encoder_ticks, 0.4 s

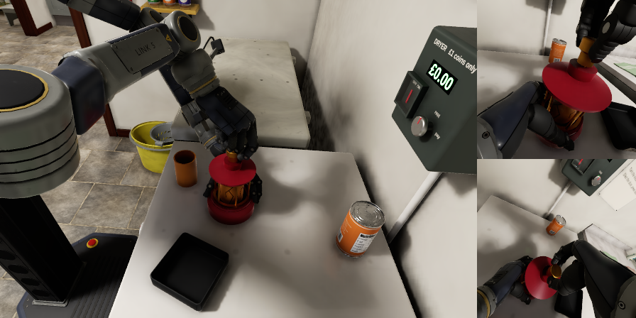R joints 13 78 -91 84 41 -91 96, 551 -32 183, 0 0 -100, 92 -39 0, 25, tips 16 26 124, 23 66 125, 6 67 125, -10 41 65, -22 39 59. L joints 32 53 -109 67 38 -3 85, 551 -28 33, -3 -77 -64, -100 4 0, 96, tips 16 14 122, 21 -104 125, 4 -108 125, -12 -106 123, -28 -102 103. Torso joints 692. Base. Camera 565 -485 556, -1 75 -66, 100 5 5
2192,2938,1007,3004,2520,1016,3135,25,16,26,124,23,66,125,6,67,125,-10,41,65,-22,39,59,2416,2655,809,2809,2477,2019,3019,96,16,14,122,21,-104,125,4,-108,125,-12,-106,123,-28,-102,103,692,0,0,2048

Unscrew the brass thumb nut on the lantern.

2373,2974,955,3071,2683,1418,2561,8,17,45,119,22,59,123,5,58,122,-10,41,61,-20,40,55,2413,2651,808,2803,2476,2024,3018,90,11,-18,127,19,-89,127,6,-93,127,-10,-95,124,-28,-102,104,693,0,0,2048
